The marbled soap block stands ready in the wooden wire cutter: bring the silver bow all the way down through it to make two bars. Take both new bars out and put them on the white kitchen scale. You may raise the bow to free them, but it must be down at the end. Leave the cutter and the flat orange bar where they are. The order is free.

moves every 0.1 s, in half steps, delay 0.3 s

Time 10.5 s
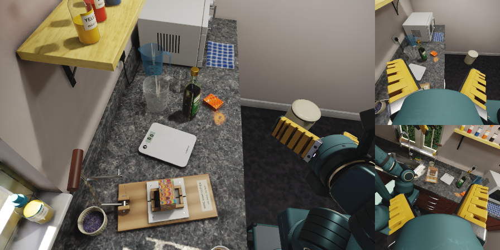C554 R672588341406531487475462589087e722569263 L560584307501539592598517492087e636583231

hold
L488516500499498498500
L472540500496496498500
L459564501494496497500
L447580501491494496500
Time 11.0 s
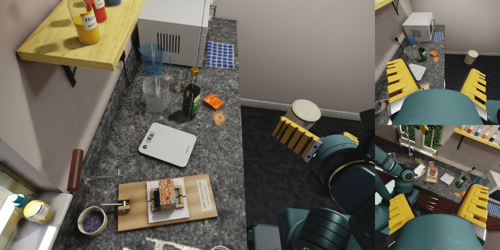C554 R672588341406531487475462589087e722569263 L559585307500540592598517492087e636583231

L443586501491492496500
L443586501493492495500
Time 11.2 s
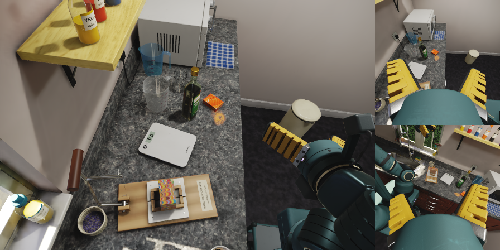C554 R672588341406531487475462589087e722569263 L557590307500541591599516493087e635582231

L444586500493494495500
L444584500491494496500
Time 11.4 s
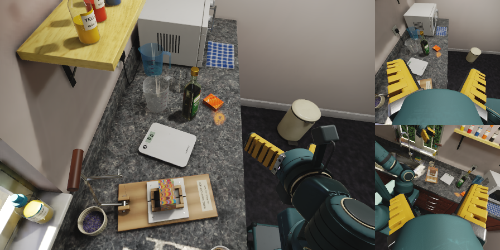C554 R672588341406531487475462589087e722569263 L549602307498545589599513496087e628579232

L444584500491492496500
L445586502491492496500
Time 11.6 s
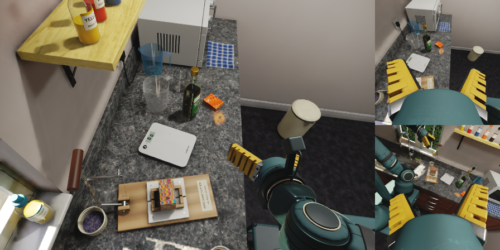C554 R672588341406531487475462589087e722569263 L542612307497547588599511497087e621576233

L443586501491492496500
L443586501491492496500
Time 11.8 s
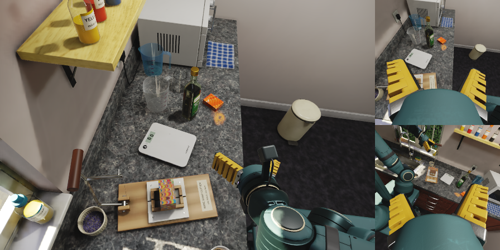C554 R672588341406531487475462589087e722569263 L536621307496550586600509500087e614574234

L443586501491492496500
L443586501491492496500
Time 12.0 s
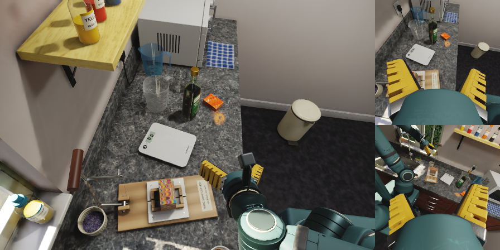C554 R672588341406531487475462589087e722569263 L530630307494553585600508502087e605572237

L443586501491492496500
L443586501491492496500
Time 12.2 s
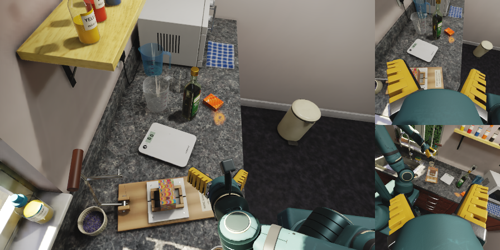C554 R672588341406531487475462589087e722569263 L524640308493556583600506504087e595570240

L445582502491492496500
L448578502491492496500e413502597
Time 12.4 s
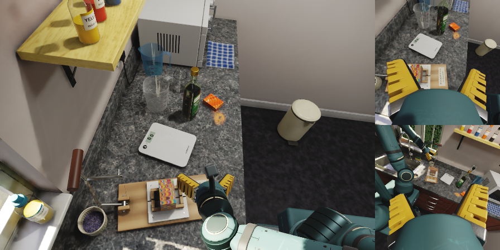C554 R672588341406531487475462589087e722569263 L518650308492559581600505507087e584570245

L453570502493492495500
L462558501494494497500
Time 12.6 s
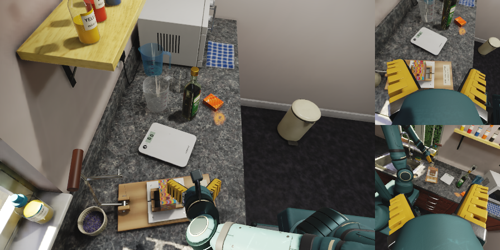C554 R672588341406531487475462589087e722569263 L513657308491561579600503509087e579570248

L466546501495496499500e444526650
L470542501495496499500e449538624
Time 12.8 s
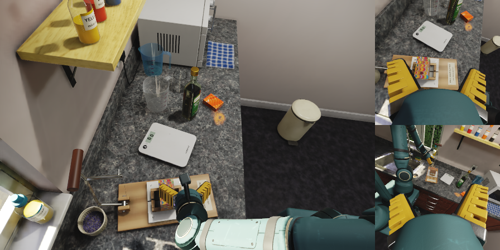C554 R672588341406531487475462589087e722569263 L506667308490564576599501512087e564570266

L470546501496496498500e450542589
L470546501496496498500e453542559
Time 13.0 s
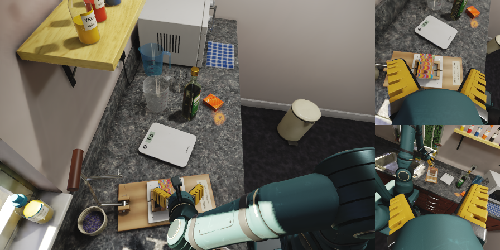C554 R672588341406531487475462589087e722569263 L503672308489566575599501513087e558573282

L478536499
L491516501
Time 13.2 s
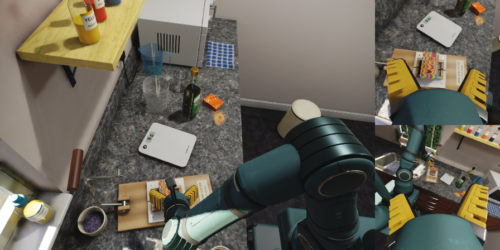C554 R672588341406531487475462589087e722569263 L499677308489567573599501515087e553578293

L500502500
hold
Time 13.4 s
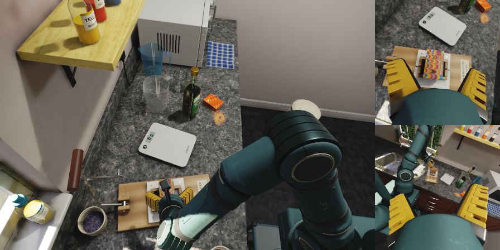C554 R672588341406531487475462589087e722569263 L496682308489568572599500516087e548582298

hold
L497532511500498500500
